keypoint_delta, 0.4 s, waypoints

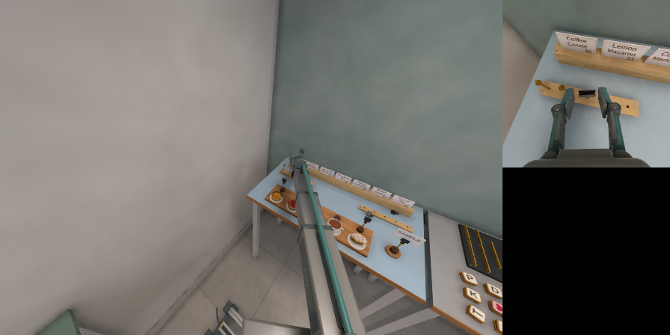R 309 695 867, 28 71 64, 92 0 -40, 40. Base. Camera 794, 0 62 78, 100 0 0

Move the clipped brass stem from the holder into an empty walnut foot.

R528458565452564390452564390 B500500500
